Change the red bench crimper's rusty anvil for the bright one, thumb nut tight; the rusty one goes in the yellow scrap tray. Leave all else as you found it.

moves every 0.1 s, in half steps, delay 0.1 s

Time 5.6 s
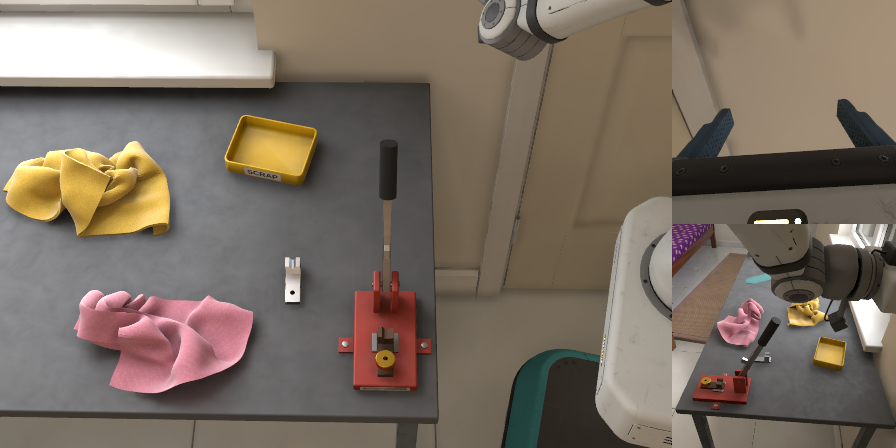C556 R539746543489506599401497490110e603680448

hold
R498510496496502504500
R493526491489504511500
R488542481481506518500
R488550471478510522500
R489554459476514524500
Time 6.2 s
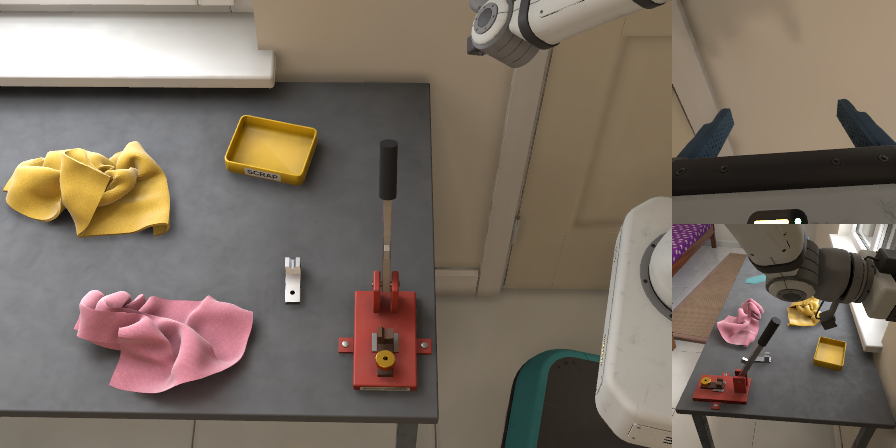C556 R537754540493516598401485495110e601681449

R492554452476516526500
R496550444476518526500
R501548438476520524496
R503544434478522524500
R504544429478524524493
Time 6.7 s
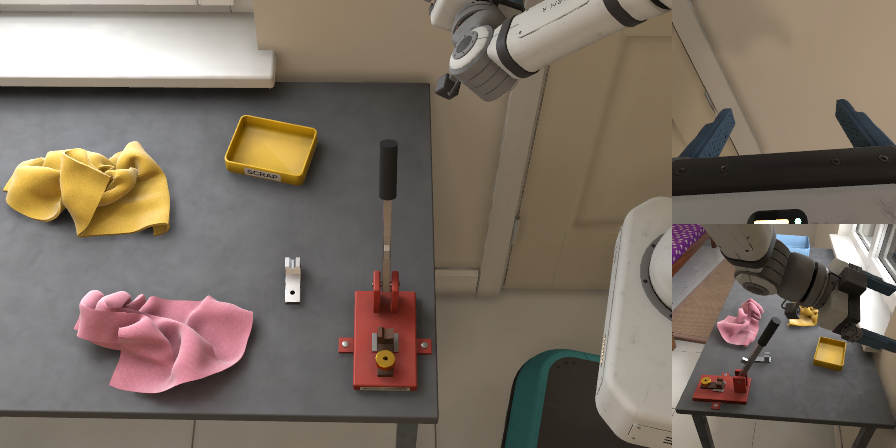C556 R536767525503536593408464516106e597681448

R504542425478526524500
R504542423478526522493
R502540424480526522500
R500540424480526522492
R498540422480526522500
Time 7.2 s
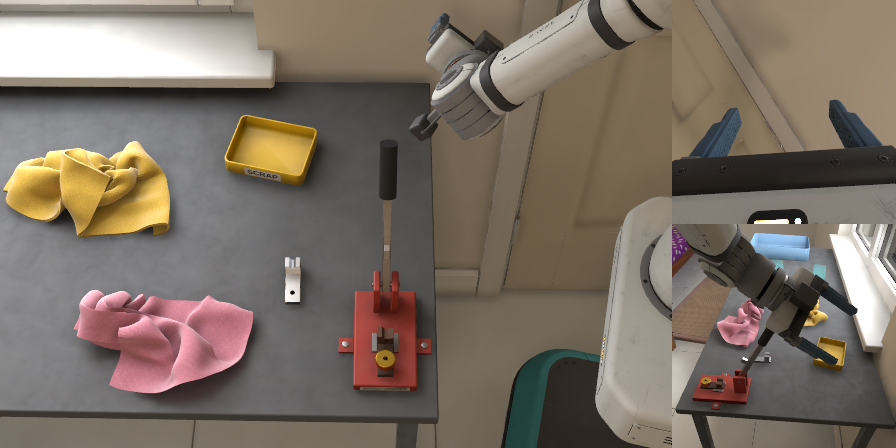C556 R536778505513554583424452543086e594682446

R498540420480526522491
R494538420480526522500
R492538422480528522490
R490540423480528522500
R488540421479528520491
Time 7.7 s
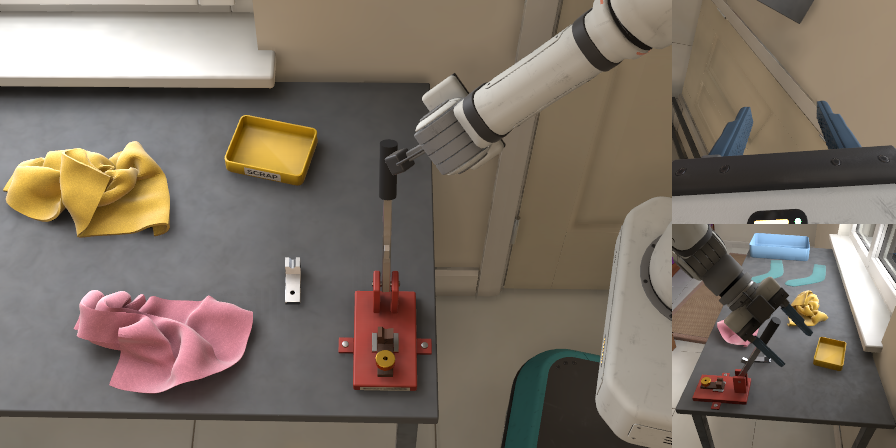C556 R535788484520570569447448568067e590682443

R484540421479528520500
R482542423479530520492
R478542425479530520500
R476542426479530518494
R474542428479530518500
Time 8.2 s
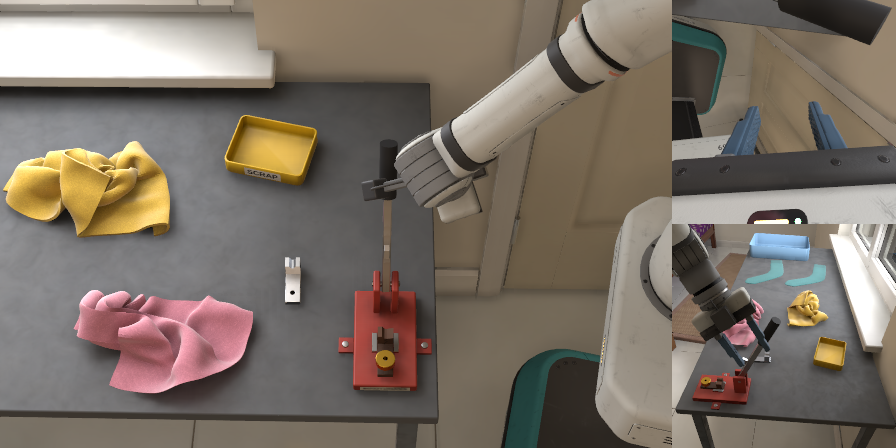C556 R530799464522584550476455586045e583684440

R472544428479530518496
R470544430479530518500
R467546432481530518500
R465546435481532518500
R465546437481530518500
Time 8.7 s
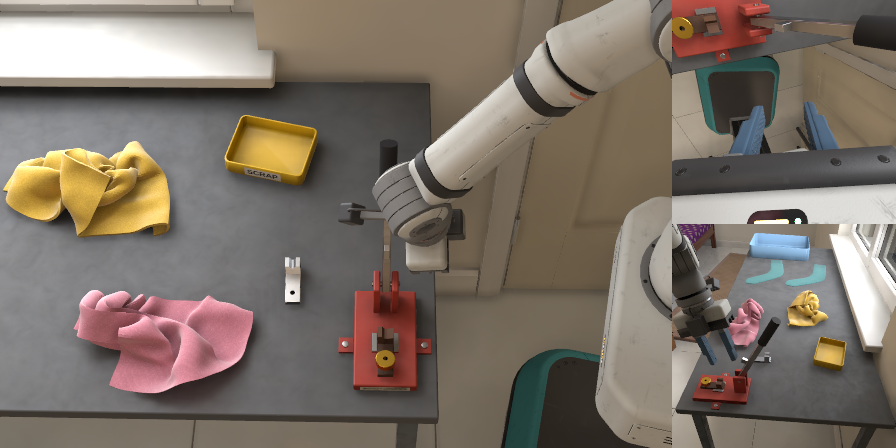C556 R521811444519594527510471595041e574688437

R463546439479530520500
R463548441479532520500
R462550445481532518500
R460552447483532517500
R460558453483530517500
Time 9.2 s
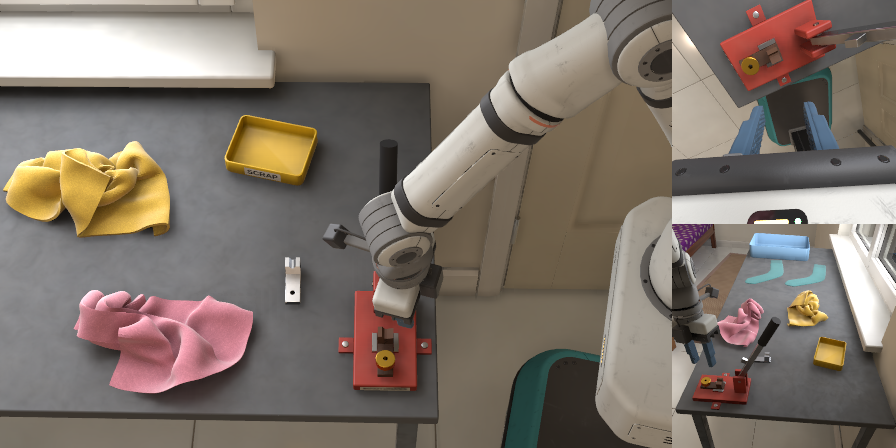C556 R511824429508599508540489591041e564693435

R463568457483530517500
R471570468487524515500
R483562483493514511500
R492542495496506506500
hold
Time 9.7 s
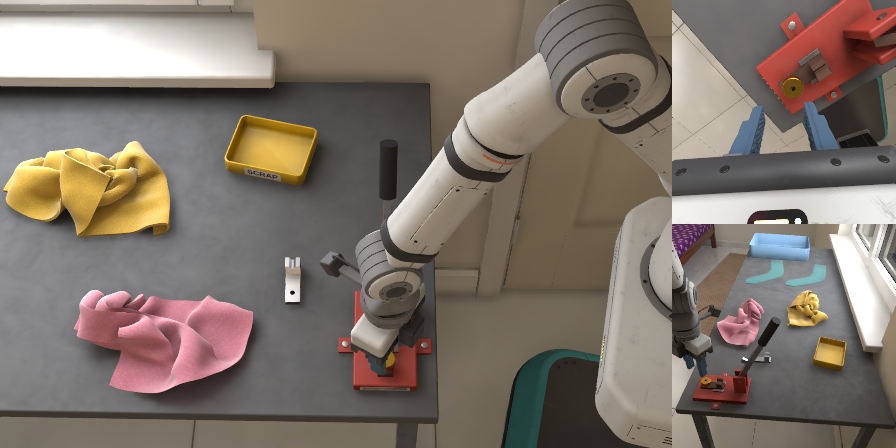C556 R506839424500600500554500584041e553700432

R500504500
R502498500500500500500
hold
R500500500500500500493
R499512510500498500500
R498530524500496500500
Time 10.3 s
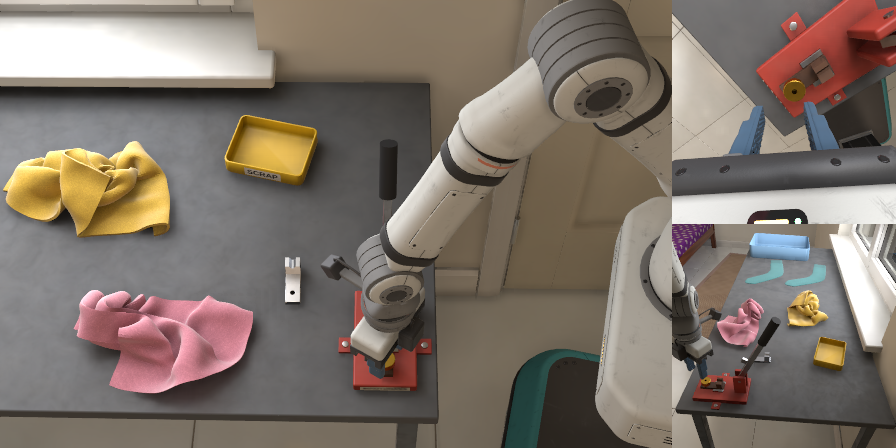C556 R506839424500600500553500584037e552701432

R498540526500496500500
R499538516
R500532506
R500528502
R500520500
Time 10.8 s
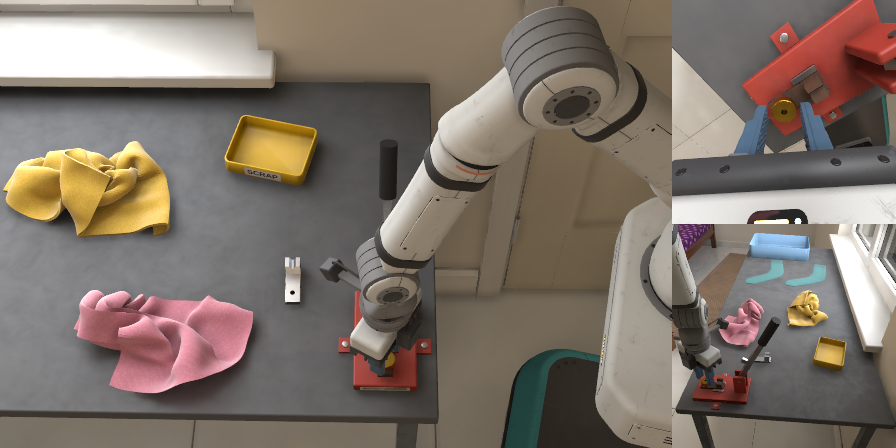C556 R506848428500600500552500586034e545706434

hold
hold
R500500500500500500466
hold
hold
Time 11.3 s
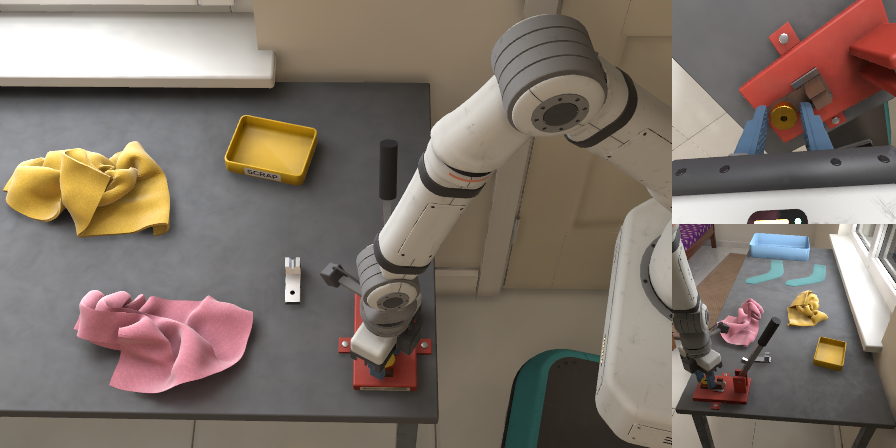C556 R506850428500600500552500586034e544707433

hold
hold
hold
R500498500500456500500
R500498500500410500500
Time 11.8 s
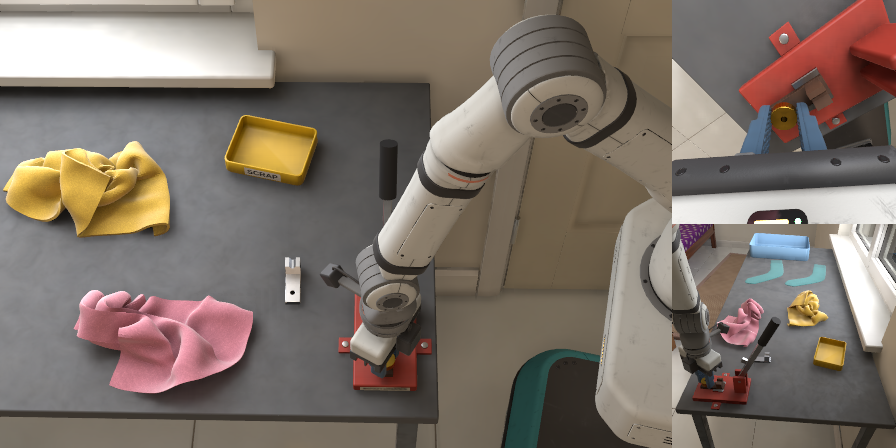C556 R506850428500600500542500591026e544707433

R500498500500390500500
R500498500500390500500
R500498500500388500500
R500498500500388500500
R500498500500388500500
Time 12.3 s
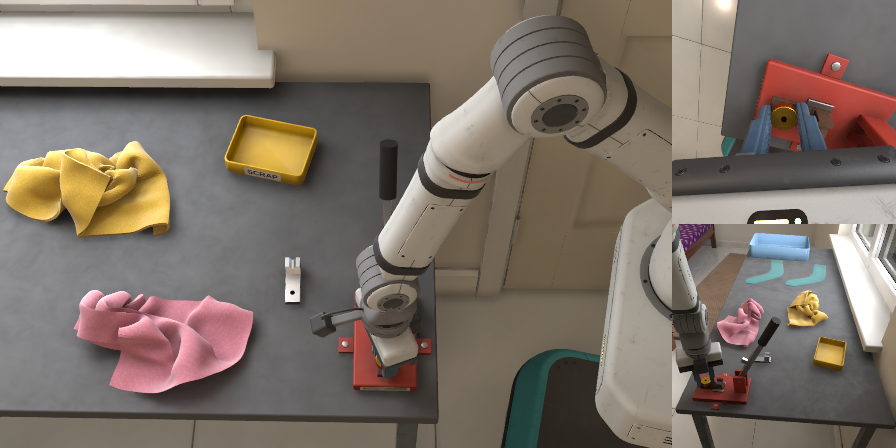C556 R506850428500600500447500585026e544707433

R500498500500388500500
R500498500500388500500
R500498500500388500500
R500498500500388498500
R500498500500388498500
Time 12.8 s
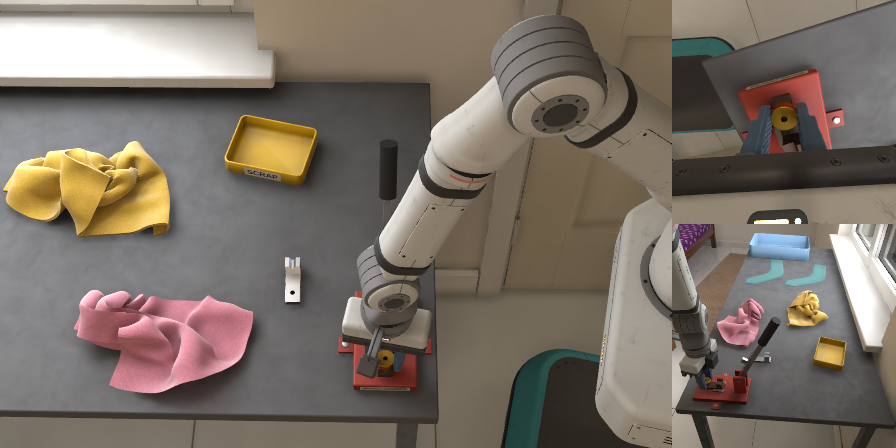C556 R506850428500600500400500501026e544707433

R500498500500388500500
R500498500500390500500
R500498500500390500500
R500498500500388500500
R500498500500388498500
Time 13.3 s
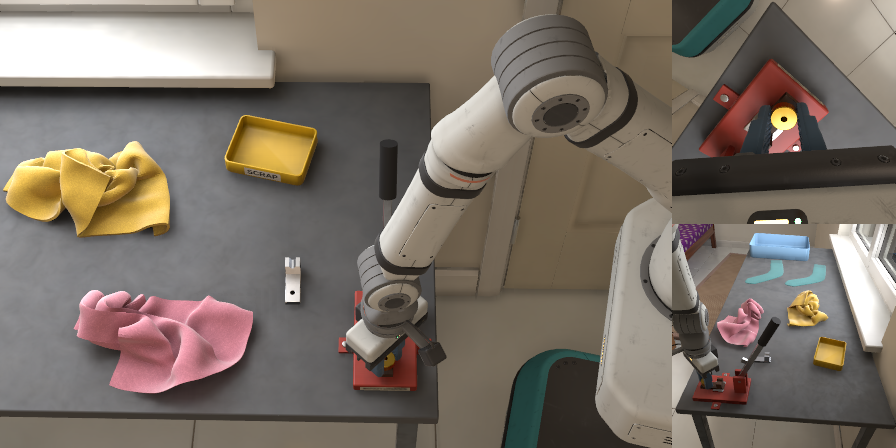C556 R506850428500600500445500416026e544707433

R500498500500396498510
R500498500500432500508
hold
hold
hold
